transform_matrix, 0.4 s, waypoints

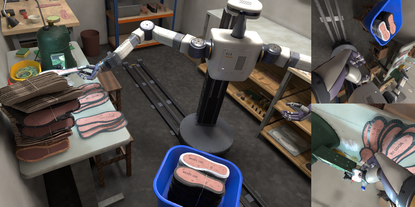R 205 -914 906, 13 -98 12, 3 -12 -99, 0, tips 14 36 124, 21 50 125, 4 51 125, -13 48 121, -28 49 109. L 437 230 918, -39 -92 2, -20 10 97, 40, tips 15 -19 124, 21 -74 125, 4 -74 125, -13 -74 122, -28 -77 109. Base. Camera 1386 -457 1706, -76 1 -65, -4 100 6
right matrix: -0.991 0.027 0.134 0.205 -0.136 -0.120 -0.983 -0.914 -0.010 -0.992 0.123 0.906; gripper: 0.000; thumb: 0.014 0.036 0.124; index: 0.021 0.050 0.125; middle: 0.004 0.051 0.125; ring: -0.013 0.048 0.121; little: -0.028 0.049 0.109
left matrix: 0.900 -0.203 -0.386 0.437 -0.373 0.102 -0.922 0.230 0.227 0.974 0.016 0.918; gripper: 0.040; thumb: 0.015 -0.019 0.124; index: 0.021 -0.074 0.125; middle: 0.004 -0.074 0.125; ring: -0.013 -0.074 0.122; little: -0.028 -0.077 0.109
base: 0.000 0.000 0.000

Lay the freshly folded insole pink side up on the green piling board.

right matrix: -0.996 0.021 0.092 0.206 -0.094 -0.123 -0.988 -0.895 -0.009 -0.992 0.124 0.906; gripper: 0.001; thumb: 0.017 0.050 0.119; index: 0.020 0.042 0.122; middle: 0.005 0.049 0.124; ring: -0.012 0.046 0.121
left matrix: 0.902 -0.205 -0.381 0.437 -0.368 0.100 -0.924 0.230 0.227 0.974 0.015 0.918; thumb: 0.016 -0.019 0.124; middle: 0.004 -0.075 0.125; little: -0.027 -0.076 0.109
